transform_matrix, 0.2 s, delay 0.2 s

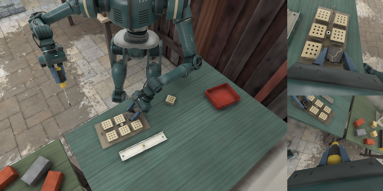R 448 -293 209, 55 26 -79, 82 -33 46, 28. L 500 29 27, 32 -53 -78, -86 -51 -1, 49. Base. Camera 964 131 837, -59 -5 -81, -8 100 0
right matrix: 0.137 0.823 0.551 0.448 0.907 -0.327 0.265 -0.293 0.398 0.463 -0.792 0.209; gripper: 0.028
left matrix: 0.396 -0.860 0.322 0.500 -0.677 -0.511 -0.530 0.029 0.621 -0.008 -0.784 0.027; gripper: 0.049
base: 0.000 0.000 0.000

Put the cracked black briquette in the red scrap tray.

right matrix: 0.136 0.823 0.551 0.448 0.907 -0.327 0.265 -0.293 0.399 0.464 -0.791 0.209; gripper: 0.000
left matrix: 0.396 -0.860 0.322 0.500 -0.677 -0.511 -0.531 0.029 0.621 -0.008 -0.784 0.029; gripper: 0.042
